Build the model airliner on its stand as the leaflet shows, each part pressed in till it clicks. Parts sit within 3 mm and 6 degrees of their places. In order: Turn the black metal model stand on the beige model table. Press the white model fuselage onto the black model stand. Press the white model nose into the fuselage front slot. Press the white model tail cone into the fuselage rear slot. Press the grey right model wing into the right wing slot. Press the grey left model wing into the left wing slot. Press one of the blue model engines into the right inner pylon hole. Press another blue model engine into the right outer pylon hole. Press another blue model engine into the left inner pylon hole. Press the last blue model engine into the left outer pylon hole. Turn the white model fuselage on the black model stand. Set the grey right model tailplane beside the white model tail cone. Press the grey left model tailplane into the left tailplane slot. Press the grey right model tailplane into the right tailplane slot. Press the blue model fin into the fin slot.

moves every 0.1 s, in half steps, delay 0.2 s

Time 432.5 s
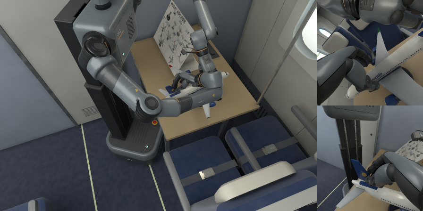C557 R506725414447584486455487589000t517540624i524557625m506555625r486543557e476673353 L548733436509599496456508590058t517490623i527416625m506416625r487460566e520649538

L500516500t500495500i500504500m500505500
L499508498t500495500i500505500m500505500
Lt500495500i500505500m500505500
Lt500496500i500505500m500505500
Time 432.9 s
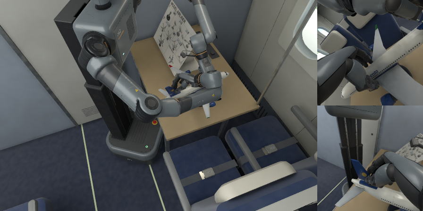C557 R506725414447584485455487588000t517540624i524557625m506555625r486543557e476673353 L548737436509599496456508589051t517486623i527419625m506420625r487460566e520651537

Lt500496500i500505500m500505500
Lt500496500i499505500m500505500
Lt500496500i499506500m500501500
Lt500496500i500501500m500499500
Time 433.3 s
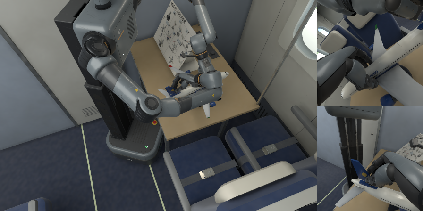C557 R506725414447584485455487588000t517540624i524557625m506555625r486543557e476673353 L548737436510599496456508589040t517482623i526425625m506425625r487460566e520651537

hold
Lt500498500i500504499m500503499
Lt501491498i499509498m500507498r500500498
Lt501484497i499513498m500511498r500500497
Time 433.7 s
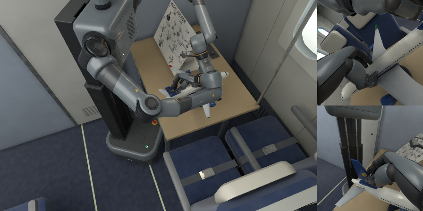C557 R506725414447584485455487588000t517540624i524557625m506555625r486543557e476673353 L548737436510599496456508589039t517480624i526424625m506424625r487460566e520651537

Lt501482496i499513497m500510497
Li499513498m500510498r500500497
Lt502482496r500500497
hold
R499498503 Lm500509497r500500497
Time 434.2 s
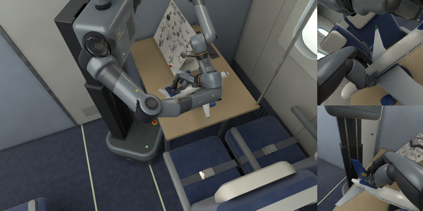C557 R506725414447584485455487588000t517540624i524557625m506555625r486543557e476673353 L548737436509599496456508589035t517479623i526427625m506427625r487460563e520651537

hold
hold
R501500502 Lr500499498
hold
hold
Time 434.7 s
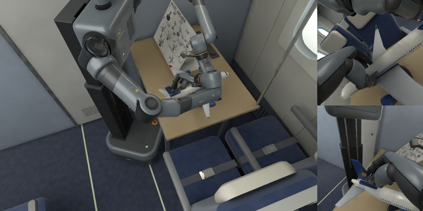C557 R506725414447584485455487588000t517540624i524557625m506555625r486543557e476673354 L548737436510599496456508589035t517479623i526427625m506427625r487459559e520651537

Lr500499499
R500504500501502502500
R500508500
R500510500
R501510502
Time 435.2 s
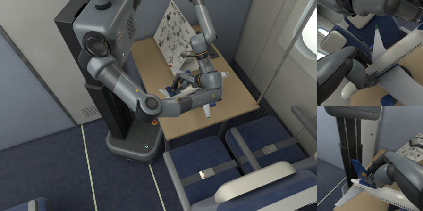C557 R506726414446583486456486589000t517540624i524557625m506555625r486543557e476674354 L548737436510599496456508589035t517479623i526427625m506427625r487458557e520651537

R499512503
hold
hold
R500500500
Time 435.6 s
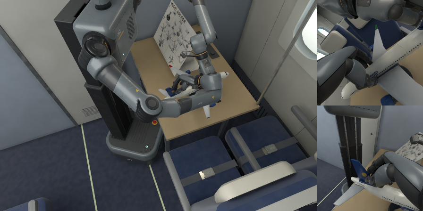C557 R506728414446583486456486589000t517540624i524557625m506555625r486543557e476675354 L548737436510599496456508589035t517479623i526427625m506427625r487458557e520651537

hold
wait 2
Rt505532484i499482492m500484491r500500501 Lt503469490i499519495m500515495
R501502502t508545470i498474486m500476484 Lt506454479i498527491m500523491
R501506502t509547468i498473485m500475483 L499504503t506452477i498529490m500525490
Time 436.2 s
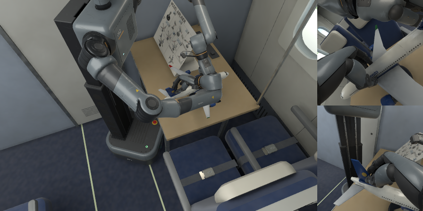C557 R506728414446583486456486589000t517540624i524557625m506555625r486543557e476675354 L548737436510599496456508589035t517478623i526427625m506427625r487458557e520651537

R503510501 L499506503t507451476i497530489m500526489r500499499
R503514503r500500499 L501508502
R505516502 L501512502
R506518504 L501514502
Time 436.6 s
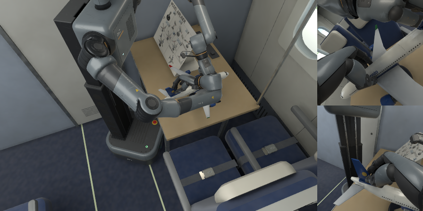C557 R506728414446583486456486589000t518541623i524556624m506554625r486543557e476675355 L548737436510599496456508589034t516477623i526427625m506427624r486457557e520651537

R506520504t508547467i498474487 L501516502
R508522504
R508524504 L501518504
hold
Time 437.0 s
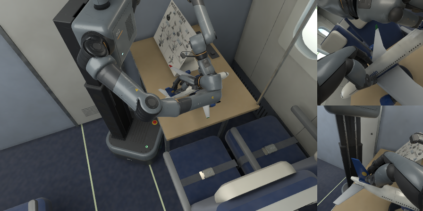C557 R506729414446583486455486588000t518542623i524557625m506554625r486543556e477675356 L548737436510599496456509589033t516477623i526427625m506427624r486457556e521651537

R508522504
R505514502 L501514504
R503508501 L501508504
R502502499 L501504504
